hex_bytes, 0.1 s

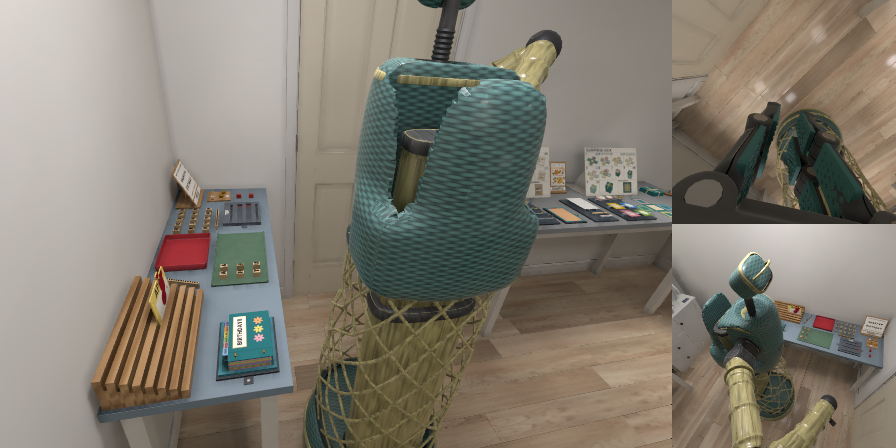R 378 551 1459, 0 100 0, 67 0 -74, 20. Base. Camera 1596, 4 50 87, 100 -8 0

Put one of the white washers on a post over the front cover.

800800800800800800D2480B800803
